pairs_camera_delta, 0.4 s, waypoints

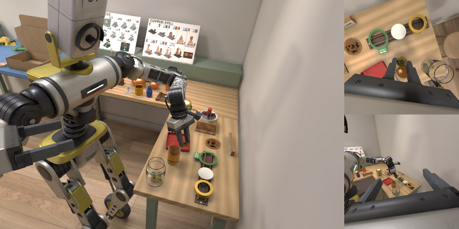R -245 44 463, 80 -22 56, 60 30 -74, 110. L 52 116 890, 18 90 39, -73 39 -56, 27. Base. Camera 735, 9 -82 -57

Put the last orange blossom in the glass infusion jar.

R: position x=+0 y=+0 z=+0 | L: position x=-84 y=+29 z=-54 rotation rx=-0.6 ry=+5.6 rz=+7.5 grip=-2 | base forward=+0 left=+0 turn_left=+0.0
